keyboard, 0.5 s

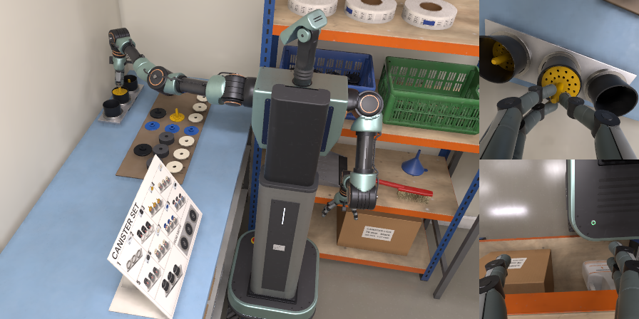R 517 1542 1387, 0 100 1, -99 0 17, 126, tips 0 -75 146, 12 74 147, -12 74 147. L -516 1103 1769, -15 99 2, 11 4 -99, 1, tips 0 8 145, 12 -12 147, -12 -9 147. Base. Camera 2070, 2 66 75, 100 -3 0

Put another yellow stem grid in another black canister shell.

L> d1 f38 x1 thumb 0 2 0 index 0 -2 0
